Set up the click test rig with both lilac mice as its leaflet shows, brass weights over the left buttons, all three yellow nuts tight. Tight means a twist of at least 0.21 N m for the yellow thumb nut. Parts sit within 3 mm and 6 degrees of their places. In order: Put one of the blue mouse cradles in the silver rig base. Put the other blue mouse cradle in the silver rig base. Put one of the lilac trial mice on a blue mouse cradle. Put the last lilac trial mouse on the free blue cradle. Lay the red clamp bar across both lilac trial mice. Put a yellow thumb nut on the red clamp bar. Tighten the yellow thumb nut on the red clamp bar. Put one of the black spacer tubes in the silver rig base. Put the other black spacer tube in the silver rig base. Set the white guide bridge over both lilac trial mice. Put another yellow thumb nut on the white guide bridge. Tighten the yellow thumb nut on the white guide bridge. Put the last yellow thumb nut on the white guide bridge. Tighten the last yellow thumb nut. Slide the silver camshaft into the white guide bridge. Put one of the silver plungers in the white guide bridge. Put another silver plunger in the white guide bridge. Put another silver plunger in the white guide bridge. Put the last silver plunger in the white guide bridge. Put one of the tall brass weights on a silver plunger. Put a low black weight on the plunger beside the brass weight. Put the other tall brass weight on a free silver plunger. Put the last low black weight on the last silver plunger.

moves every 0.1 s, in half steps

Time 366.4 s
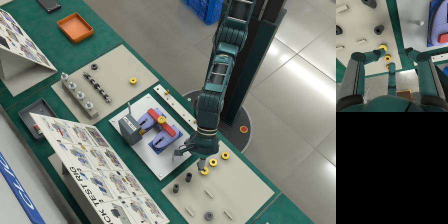C560 R530742340500600500508500600036t500474652i522513652m477513652e553681420

B542500499
B529500500
B513500500
hold
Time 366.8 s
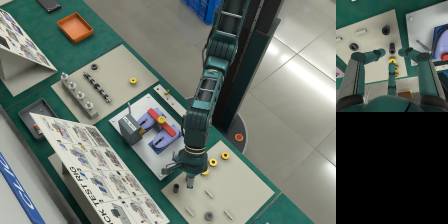C560 R522743328500600501508499600036t500474652i522513652m477513652e546681409

hold
R507502506 B500500500
R505508502
R504510498500498500500
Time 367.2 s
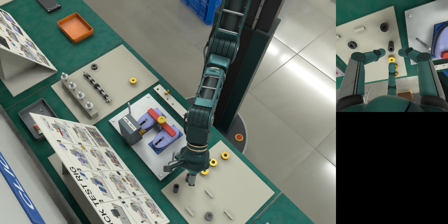C560 R524743330500600500508500600036t500474652i522513652m477513652e547681409

hold
R501500502
hold
hold
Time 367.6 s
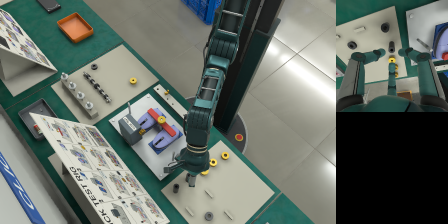C560 R524743330500600500507500600036t500474652i522513652m477513652e547682410

hold
hold
hold
hold
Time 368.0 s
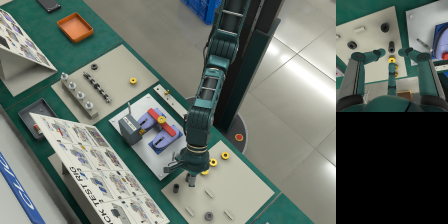C560 R524743330500600500507500600036t500474652i522513652m477513652e547682410

hold
hold
hold
hold
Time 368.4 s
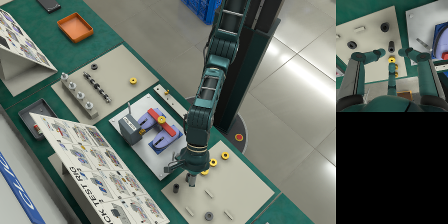C560 R524743330500600500507500600036t500474652i522513652m477513652e547682410

hold
R497514499t500502500i499499500m502499500
R497530497500502500500t500504499i495497498m505497498
R497540497t500501500i499499500m502499500
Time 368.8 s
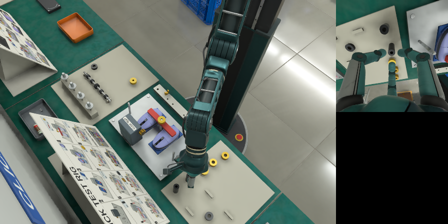C560 R524748329500600500508500600030t500476652i520511651m480512652e546681409

R499540498t500504499i495497498m505497498
R500532500t500509497i490494496m511494496
R500524500t500499501i501501501m499501501
R500514500
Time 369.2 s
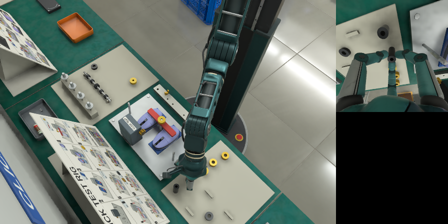C560 R523754329500600500508500600022t500479651i516509651m484509651e546681407

R500506500i507504503m493504503
R500502500i503502501m497502501
hold
hold
Rt500506500i496498500m505497500
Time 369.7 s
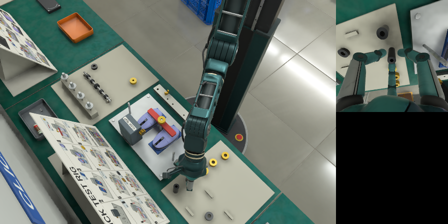C560 R523755329500600500508500600031t500476653i521512652m479512653e546681407

hold
Rt500506500i496497500m505497500
Rt500506500i496497500m505497500
Rt500506500i496497500m505497500
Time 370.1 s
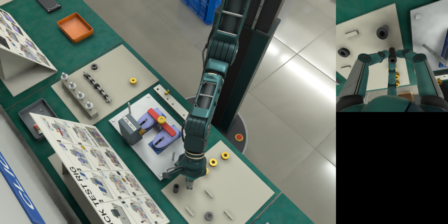C560 R523755329500600500508500600017t500484653i516509653m485509653e546681407

Rt500503500i495497500m505497500
Rt500502499i499499499m502499499
Rt500506497i494496497m507496496
Rt500511494i489494493m512493492
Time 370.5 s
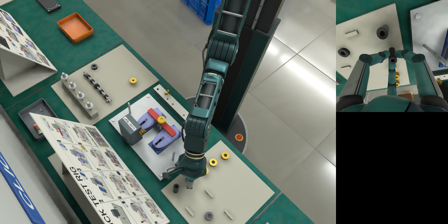C560 R523755329500600500508500600015t500485653i515508653m486508653e546681407

Rt500513494i486492492m515491491
R500498500t500512494
R500496500
R500490500t500511495
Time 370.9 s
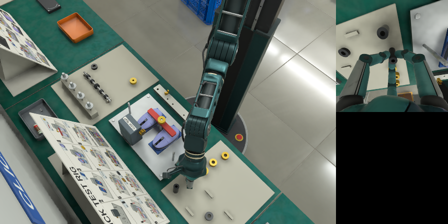C560 R523754329500600500508500600014t500486652i514508652m487508652e546681407

R500480500
R500472500
R500468500
R500468500
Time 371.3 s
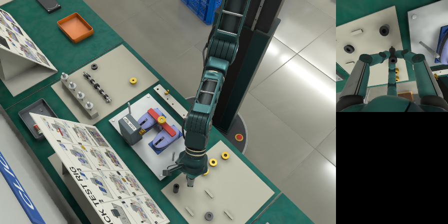C560 R523748329500600500508500600014t500486652i514508652m487508652e546681409

R500472500
R500482500
R500492500
hold
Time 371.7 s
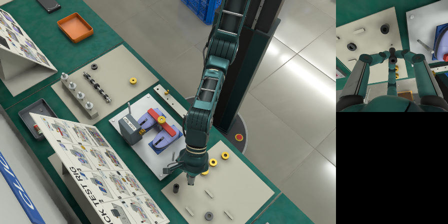C560 R523745329500600500508500600014t500486652i514508652m487508652e546681409

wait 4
R499500498
hold
hold
hold
R493490510
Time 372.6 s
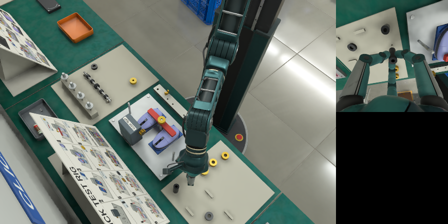C560 R523745329500600500508500600014t500486652i514508652m487508652e546681409

R485480520
R475470533
R469462544503500501500
R463454551
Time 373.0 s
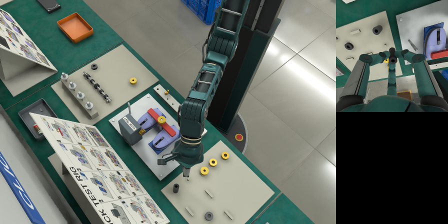C560 R518738335499600500508500600014t500486652i514508652m487508652e546682414

R462454552503500501500
R465468546503500501500
R472488536
R485502520503500501500
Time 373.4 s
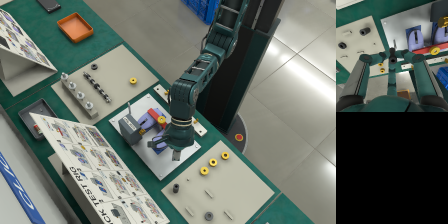C560 R511732345499600501508499600014t500486652i514508652m487508652e546683419

R494510507
hold
hold
hold
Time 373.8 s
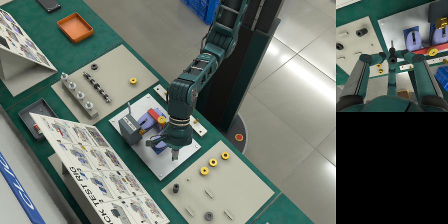C560 R510733346498600502508498600014t500486652i514508652m487508652e546683419

R500500500
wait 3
R500502500
R498504501502498499500
R499506503
R498504501500500500500
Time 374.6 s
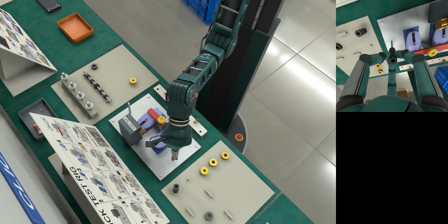C560 R510734347499600503507497600014t500486652i514508652m487508652e546683419

R500506500
R500508500
R500510500
R500512500
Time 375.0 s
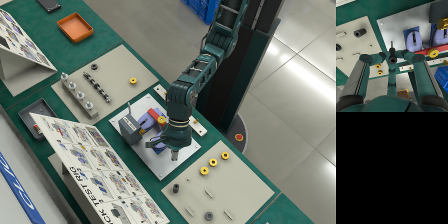C560 R510735347499600503508497600014t500486652i514508652m487508652e546683419

R500518500
R501526502
R500538500
R500550500
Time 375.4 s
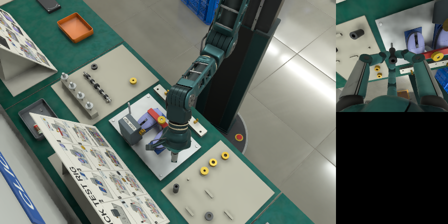C560 R510741347499600503508497600014t500486652i514508652m487508652e546683419

R500550500
R500544500
R500532500
R500520500
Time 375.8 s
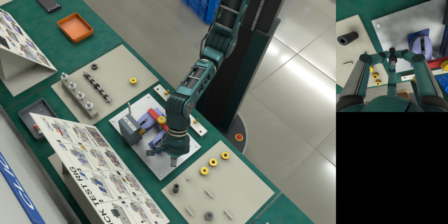C560 R510751347499600503508497600014t500486652i514508652m487508652e546683418

R500512500
R500510500
R500508500
hold
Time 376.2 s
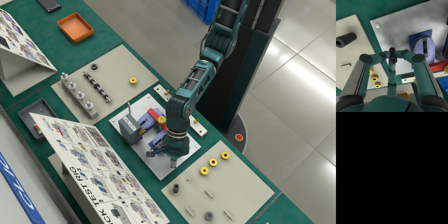C560 R510753347499600503508497600014t500486652i514508652m487508652e546683418

R500502500
Ri486492492m514493492
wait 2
Rt500505498i493496497m507496497
Rt500499500i500500501m500500501
Ri501500500m499500500
Rt500499500i501501500m499501500
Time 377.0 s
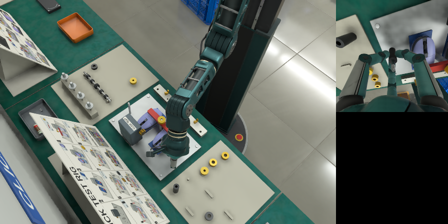C560 R510753347499600503508498600017t500484653i515509653m486508653e546683418

Rt500498499i502501499m498501499
Rt500497499i502501499m498501499
Rt500492500i506504500m494503500
Ri505503500
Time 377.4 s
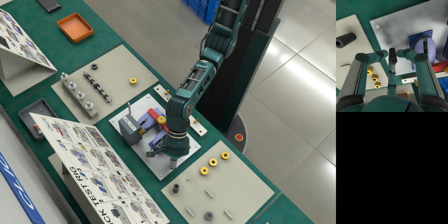C560 R510754347499600503508497600027t500478652i519511652m482511652e546683418

Ri503502500
hold
hold
hold
R500490500
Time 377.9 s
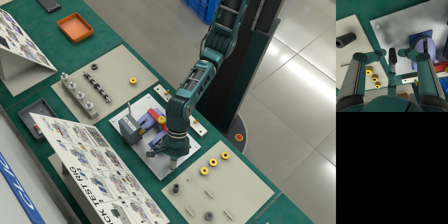C560 R510754347499600503508497600032t500476653i521512652m479512653e546683418

R500476500
R501460493
R502448484
R503450462
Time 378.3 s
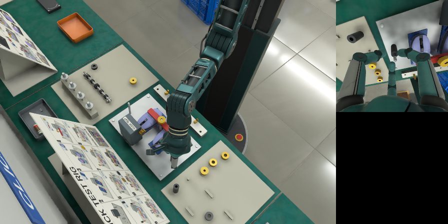C560 R510744344499600502508498600032t500476653i521512652m479512653e546683418

R504464435497500499500
R507478416
R507488412497500499500
R505498421497500499500
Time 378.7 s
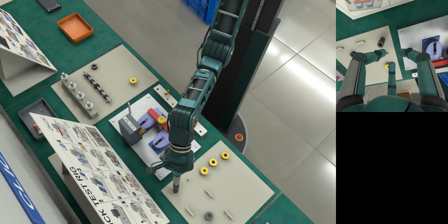C560 R512740326499600501508499600032t500476653i521512652m479512653e542680405

R505510441497500499500
R503516462
R501516482
R500510496
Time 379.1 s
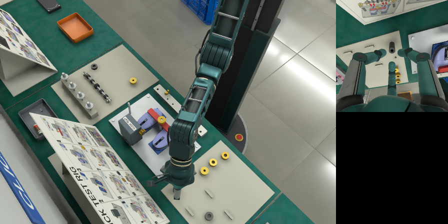C560 R512743319500600500508500600032t500476653i521512652m479512653e539676397

hold
hold
hold
hold
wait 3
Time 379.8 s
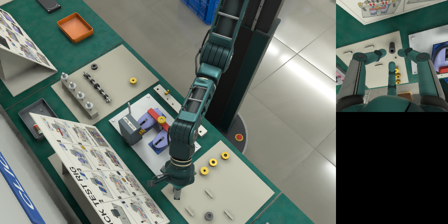C560 R512743319500600500508500600032t500476653i521512652m479512653e539676397

R498516501
R498530501
R497538499
R499540498
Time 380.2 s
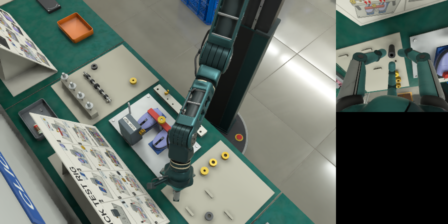C560 R512750319500600500508500600032t500476653i521512652m479512653e539675396

R500532500
R500522500
R500514500
R500508500
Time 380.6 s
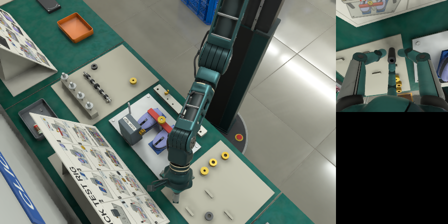C560 R512755319500600500508500600032t500476653i521512652m479512653e538674394

hold
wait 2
Rt500505500i497498501m505497500
hold
Rt500505500i496498500m505497500
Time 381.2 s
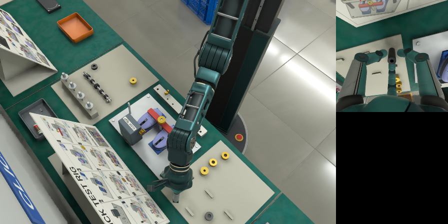C560 R512755319500600500508500600025t500479653i519511653m482510653e538674394

Rt500505500i495497500m505497500
Rt500505500i495497500m505497500
Rt500505500i495497500m506497500
Rt500500499i495497500m501499499
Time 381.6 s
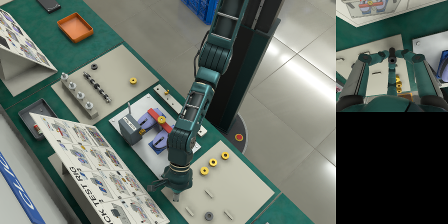C560 R512755319500600500508500600016t500484653i515509653m486508654e538674394

R500500500t500504498i495497497m506496496
Rt500508496i490494494m511493493
Rt500510496m512493494
R500498500t500509496
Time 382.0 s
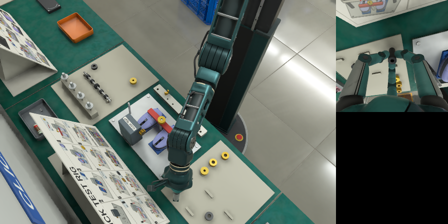C560 R512755319500600500508500600014t500485652i514508653m487508653e538674394

R500494500
R500490500
R500482500
R500474500
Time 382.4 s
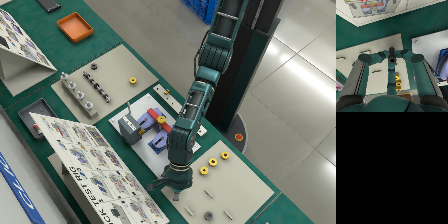C560 R512753319500600500508500600014t500485652i514508653m487508653e538675395

R500468500
R500468500
R500472500
R500480500
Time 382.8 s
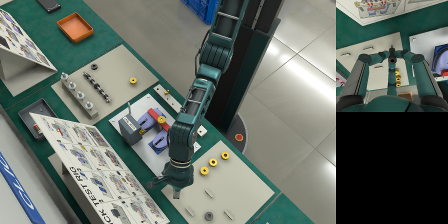C560 R512746319500600500508500600014t500485652i514508653m487508653e539676397

hold
hold
hold
hold
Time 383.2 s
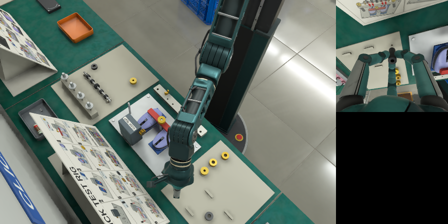C560 R512745319500600500508500600014t500485652i514508653m487508653e539676397

R501482502
R498462505
R487448521500502500500
R475444542502506499500
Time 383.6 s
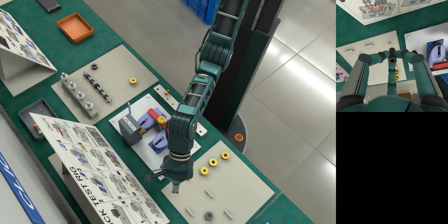C560 R510736322499600500509501600014t500485652i514508653m487508653e540677399

R463450564502508499500i489494494m512493494
R453462582500510500500t500509496i488493493m513492493
R450474590500512500500t500510495i486492492m514491492
R449480592502514499500t500511495m515491491
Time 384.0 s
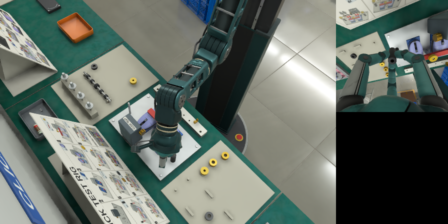C560 R500728340500600499517501599014t500485652i513508653m487507653e540681410

R447484593502514499500m515491491
R446488591502516499500m515491491
R446490591503516501500m515491491
R446490591503516501500
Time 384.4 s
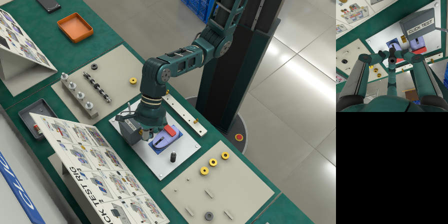C560 R488725361500600500529500596014t500485652i514508653m487507653e541683419

R446488591503516501500
R447488593503516501500
R447490593502514499500
R446494591502514499500
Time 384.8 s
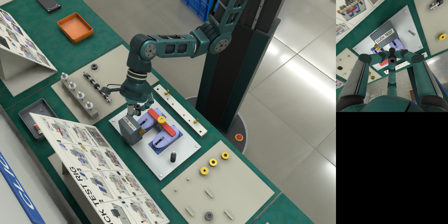C560 R477723381500600500539500592014t500485652i514508653m487507653e541683424

R447504589503512501500
R453518582503510501500
R467536554
R484546524503502501500t500509496i488493493m512492493
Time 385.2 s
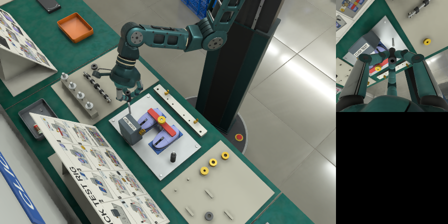C560 R468729396500600501545499589014t500485652i514508653m487507653e539683427

R497538508t500510495i487492492m514491492
R501524502t500509496i488493493m512492493
Rt500508496i489494494m511492494
R500502500t500508497i490494495m510493495
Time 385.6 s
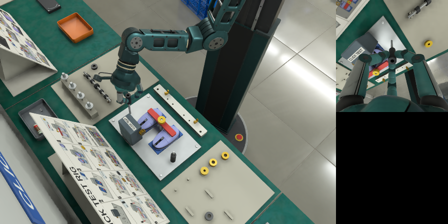C560 R468733396500600502545499589014t500485652i514508652m487507653e539683427

Rm510493495
Rm511492494
Rm511492494
Rm511492494
Rm511492494
Rm511492494
